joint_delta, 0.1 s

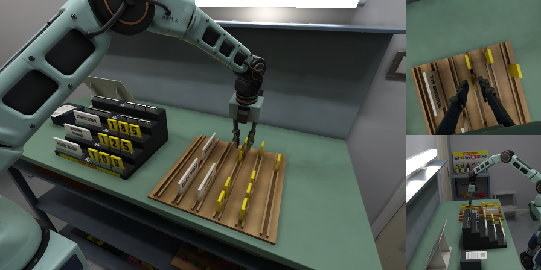R joints 27 46 -3 74 8 52 -33, 607 -293 90, 17 -1 -99, -1 -100 1, 30. Torso joints 372. Base. Camera -7 -391 505, 78 32 -53, 39 -92 1

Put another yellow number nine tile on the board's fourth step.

R501514502508501478498500 B500500500
